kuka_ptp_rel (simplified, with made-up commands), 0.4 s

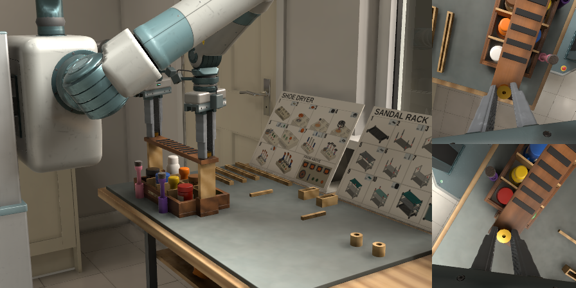R joints 126 18 -123 129 -73 54 160, 426 -62 186, 0 0 -100, 90 43 0, 26. L joints 92 58 -85 136 -84 94 -166, 428 265 186, 0 0 -100, -90 -43 0, 26. Torso joints 681. Base. Camera -323 -1366 541, 50 84 -22, 86 -52 -1

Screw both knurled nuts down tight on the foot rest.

R: PTP_REL {A1 -4.33, A2 2.22, A3 5.29, A4 0.06, A5 -2.45, A6 5.86, A7 -45.53}
R: GRIP(40.6)
L: PTP_REL {A1 1.11, A2 0.26, A3 -1.11, A4 -0.08, A5 0.41, A6 -0.67, A7 47.62}
L: GRIP(40.9)
SET_torso({t1 -1.2})
